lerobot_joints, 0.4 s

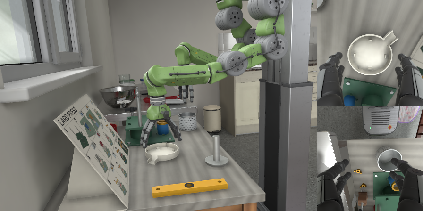R joints -12 -49 76 86 118 150 41, 353 -139 153, 0 0 -100, 0 100 0, 100, tips 18 -58 146, 18 58 147, -18 58 147, -18 -58 147. L joints 4 -5 65 31 144 112 -26, 536 229 62, -1 0 -100, 97 24 -1, 126, tips 19 74 147, 18 -74 147, -18 -74 147, -18 74 147. Torso joints 754. Base. Camera 610 1153 399, -8 -98 -21, -99 10 -7
{"right_j1.pos": -12.2, "right_j2.pos": -48.6, "right_j3.pos": 75.8, "right_j4.pos": 86.4, "right_j5.pos": 118.4, "right_j6.pos": 149.7, "right_j7.pos": 40.6, "right_grip.pos": 79, "right_thumb_x.pos": 18.3, "right_thumb_y.pos": -57.9, "right_thumb_z.pos": 146.4, "right_index_x.pos": 18.4, "right_index_y.pos": 57.7, "right_index_z.pos": 146.8, "right_middle_x.pos": -18.4, "right_middle_y.pos": 57.8, "right_middle_z.pos": 146.9, "right_ring_x.pos": -18.4, "right_ring_y.pos": -57.7, "right_ring_z.pos": 147.0, "left_j1.pos": 4.1, "left_j2.pos": -4.5, "left_j3.pos": 65.4, "left_j4.pos": 30.6, "left_j5.pos": 143.7, "left_j6.pos": 111.9, "left_j7.pos": -26.4, "left_grip.pos": 100, "left_thumb_x.pos": 18.8, "left_thumb_y.pos": 73.7, "left_thumb_z.pos": 147.0, "left_index_x.pos": 18.4, "left_index_y.pos": -73.9, "left_index_z.pos": 146.9, "left_middle_x.pos": -18.4, "left_middle_y.pos": -74.3, "left_middle_z.pos": 146.9, "left_ring_x.pos": -18.4, "left_ring_y.pos": 73.9, "left_ring_z.pos": 146.8, "t1.pos": 754.0, "forward.pos": 0.0, "left.pos": 0.0, "turn_left.pos": 0.0}

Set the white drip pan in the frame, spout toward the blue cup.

{"right_j1.pos": -12.2, "right_j2.pos": -48.6, "right_j3.pos": 75.8, "right_j4.pos": 86.4, "right_j5.pos": 118.4, "right_j6.pos": 149.7, "right_j7.pos": 40.6, "right_grip.pos": 79, "right_thumb_x.pos": 18.3, "right_thumb_y.pos": -58.0, "right_thumb_z.pos": 146.4, "right_index_x.pos": 18.4, "right_index_y.pos": 58.1, "right_index_z.pos": 146.7, "right_middle_x.pos": -18.4, "right_middle_y.pos": 58.2, "right_middle_z.pos": 146.8, "right_ring_x.pos": -18.4, "right_ring_y.pos": -58.0, "right_ring_z.pos": 146.9, "left_j1.pos": 3.9, "left_j2.pos": -4.4, "left_j3.pos": 64.8, "left_j4.pos": 30.7, "left_j5.pos": 143.9, "left_j6.pos": 111.3, "left_j7.pos": -25.9, "left_grip.pos": 100, "left_thumb_x.pos": 18.7, "left_thumb_y.pos": 74.1, "left_thumb_z.pos": 146.8, "left_index_x.pos": 18.4, "left_index_y.pos": -73.8, "left_index_z.pos": 147.0, "left_middle_x.pos": -18.4, "left_middle_y.pos": -73.8, "left_middle_z.pos": 147.1, "left_ring_x.pos": -18.4, "left_ring_y.pos": 73.8, "left_ring_z.pos": 146.9, "t1.pos": 754.1, "forward.pos": -0.1, "left.pos": 0.0, "turn_left.pos": 0.0}
